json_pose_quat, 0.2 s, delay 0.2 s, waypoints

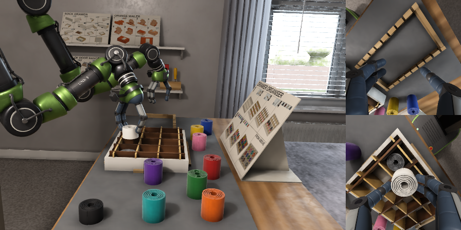R 478 -2 123, 0 0 -100, -81 59 0, 47, tips 0 -32 145, 12 33 147, -12 32 147. L 557 455 136, 0 0 -100, 73 68 0, 72, tips 0 45 146, 12 -44 147, -12 -44 147. Base. Camera 607 -985 415, 1 97 -24, 100 0 4
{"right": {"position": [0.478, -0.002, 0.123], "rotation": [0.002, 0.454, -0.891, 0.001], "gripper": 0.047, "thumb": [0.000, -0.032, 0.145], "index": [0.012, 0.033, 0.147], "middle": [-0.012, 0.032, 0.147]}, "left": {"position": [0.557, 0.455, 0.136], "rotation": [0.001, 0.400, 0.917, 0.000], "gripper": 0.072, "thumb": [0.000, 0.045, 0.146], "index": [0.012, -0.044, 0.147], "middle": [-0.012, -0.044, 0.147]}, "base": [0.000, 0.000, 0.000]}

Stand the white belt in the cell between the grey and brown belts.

{"right": {"position": [0.472, 0.027, 0.107], "rotation": [0.001, 0.460, -0.888, -0.003], "gripper": 0.032, "thumb": [0.000, -0.010, 0.138], "index": [0.012, 0.013, 0.142], "middle": [-0.012, 0.013, 0.142]}, "left": {"position": [0.557, 0.454, 0.137], "thumb": [0.000, 0.046, 0.146], "index": [0.012, -0.045, 0.147], "middle": [-0.012, -0.045, 0.147]}}
